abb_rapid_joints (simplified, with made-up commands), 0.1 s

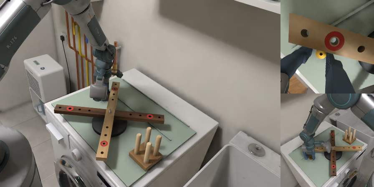R joints -7 49 99 0 32 -118, 595 67 22, 0 0 -100, -82 -57 0, 43. Torso joints 255. Camera -27 -540 716, 67 43 -60, 60 -79 10
MoveAbsJ [-6.7,48.9,98.7,0.3,32.3,-118.3], v10, fine, tool0;
g_MoveTo 43.1;
Set_torso [254.8];

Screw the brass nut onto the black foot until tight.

MoveAbsJ [-6.7,48.9,98.7,0.2,32.3,-118.5], v10, fine, tool0;
